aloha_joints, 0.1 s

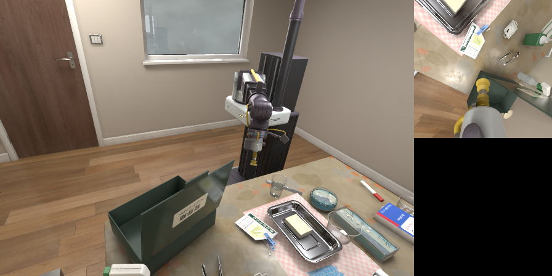R joints -59 94 62 64 0 -71 -91, 403 580 979, 21 32 -92, 46 80 38, 40. Torso joints 615. Camera 827 1052 1420, -38 -78 -49, -91 41 5
[-1.025, 1.640, 0.062, 0.064, -0.007, -1.246, -1.594, 1.00, 0.615]

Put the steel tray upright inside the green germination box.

[-1.088, 1.593, 0.070, 0.072, -0.007, -1.202, -1.574, 1.00, 0.615]
